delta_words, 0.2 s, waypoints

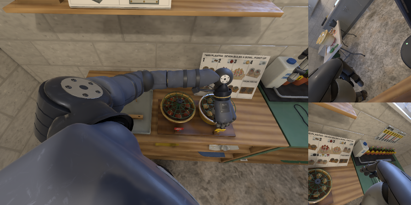R 384 222 257, 0 100 0, 72 0 69, 96, tips 15 -12 123, 21 106 124, 4 106 125, -13 107 122, -28 104 102. L 290 540 232, 21 98 -1, -3 1 100, 1, tips 15 -35 125, 16 -59 126, 7 -44 74, -10 -40 66, -22 -39 60. Base. Head 46 57. Camera 761, 0 84 54, 100 0 0

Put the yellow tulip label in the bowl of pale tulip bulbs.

R right 1 near 1 L left 30 up 43 near 9 tipleft 2 open 1t500500499i500500500m500500500r500500500l501499499 B500500500 E499500
